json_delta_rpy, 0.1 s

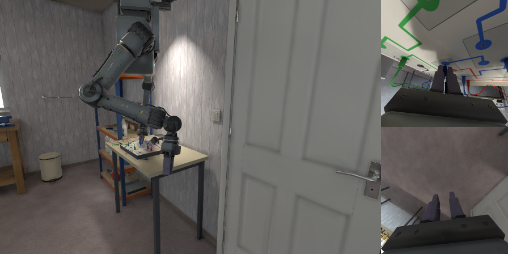R 154 -447 997, -11 -30 -95, 37 87 -32, 25. L -58 478 868, -11 -62 -77, 98 -17 0, 10. Base. Camera 132 -1224 1355, 15 97 -20, 99 -15 2

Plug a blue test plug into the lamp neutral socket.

{"left": {"position": {"x": 0.8, "y": -0.6, "z": -3.0}, "grip": 0.00}}
